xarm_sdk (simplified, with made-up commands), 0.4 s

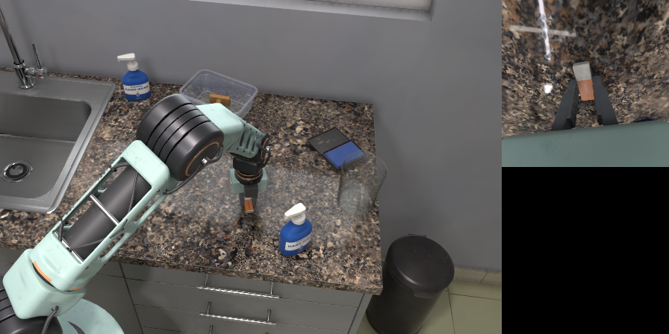R 525 -327 -2, 0 0 -100, 28 -96 0, 19. Camera -277 -407 1049, 66 6 -75, 12 -99 2
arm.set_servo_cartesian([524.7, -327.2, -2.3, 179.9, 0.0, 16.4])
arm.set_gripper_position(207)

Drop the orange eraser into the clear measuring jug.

arm.set_servo_cartesian([529.8, -354.6, 45.5, 178.9, -0.6, 16.0])
arm.set_gripper_position(123)
